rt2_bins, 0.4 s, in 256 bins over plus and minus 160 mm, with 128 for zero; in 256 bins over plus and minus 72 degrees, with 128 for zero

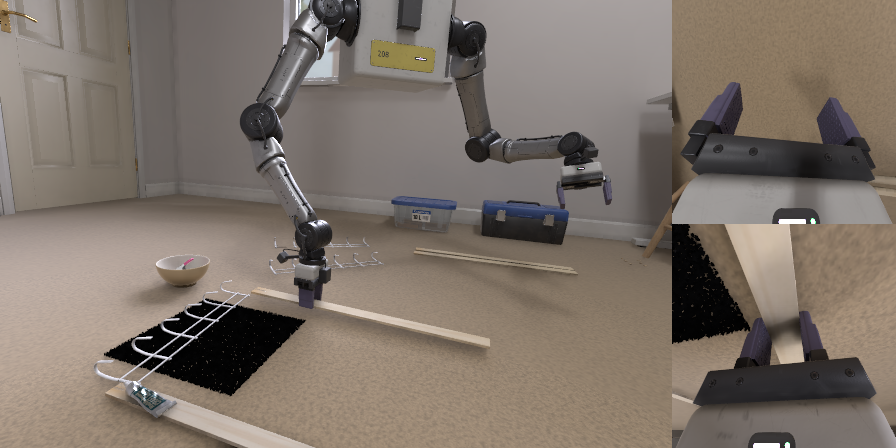R 273 -299 30, 0 -2 -100, -78 63 -1, 36. L 377 447 312, 49 -20 -85, -67 -70 -23, 94. Base. Camera 1124 -494 412, -94 28 -20, 28 96 5

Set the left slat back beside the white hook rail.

0 127 133 118 128 128 131 253 128 128 128 128 128 128 0 128 128 128
